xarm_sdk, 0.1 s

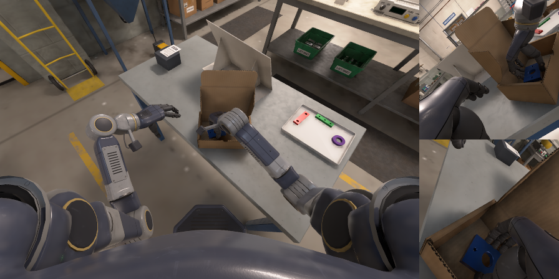R 487 -25 855, 0 0 -100, 95 32 0, 47, tips 15 14 125, 21 76 126, 4 76 126, -13 75 122, -27 72 109. L 464 169 933, 26 -27 -93, -64 67 -38, 96, tips 15 12 123, 21 -104 125, 4 -106 125, -12 -106 121, -28 -105 102. Base. Head 0 60. Camera 100 0 1454, 49 0 -87, 0 -100 0
right.set_servo_cartesian([486.7, -24.8, 855.0, -179.9, 0.1, 108.7])
right.set_gripper_position(413)
right.move_thumb(15.1, 14.2, 124.5)
right.move_index(21.3, 76.1, 125.6)
right.move_middle(4.2, 75.6, 125.6)
right.move_ring(-12.9, 74.6, 121.6)
right.move_little(-27.4, 71.9, 109.5)
left.set_servo_cartesian([463.7, 169.2, 932.6, -157.9, 0.0, -136.2])
left.set_gripper_position(850)
left.move_thumb(14.6, 12.0, 122.9)
left.move_index(21.0, -104.3, 124.7)
left.move_middle(3.9, -106.1, 125.3)
left.move_ring(-12.2, -106.4, 121.3)
left.move_little(-28.4, -104.6, 102.0)
base.move(0.0, 0.0, 0.0)
head.move(0.1, 60.3)

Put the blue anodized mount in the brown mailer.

right.set_servo_cartesian([485.6, -27.6, 837.5, -180.1, 0.1, 108.6])
right.set_gripper_position(280)
right.move_thumb(14.8, 36.4, 120.6)
right.move_index(20.9, 63.0, 123.4)
right.move_middle(3.8, 67.8, 124.0)
right.move_ring(-12.6, 71.6, 120.9)
right.move_little(-27.4, 71.7, 109.5)
left.set_servo_cartesian([463.9, 169.4, 932.3, -158.0, 0.1, -136.2])
left.move_thumb(14.7, 12.1, 122.9)
left.move_index(21.1, -106.0, 124.0)
left.move_middle(3.9, -106.6, 124.9)
left.move_ring(-12.2, -106.5, 121.2)
left.move_little(-28.3, -104.9, 102.5)
